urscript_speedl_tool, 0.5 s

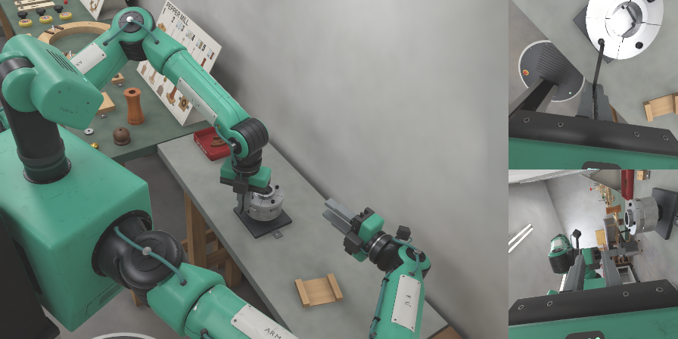R 210 764 733, -67 -1 74, 0 100 1, 25. L 18 841 815, 0 100 0, 95 0 -32, 4. Base. Camera 1855, 3 66 75, 100 -5 0

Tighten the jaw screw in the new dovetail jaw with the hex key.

speedl(in_tool([0.000, 0.000, 0.000, 0.00, 0.00, 0.00]), a=5) # right
rq_move(196) # right
speedl(in_tool([0.032, -0.085, 0.000, -0.01, -0.02, 1.43]), a=5) # left
rq_move(246) # left
set_base([0.000, 0.000, 0.000])
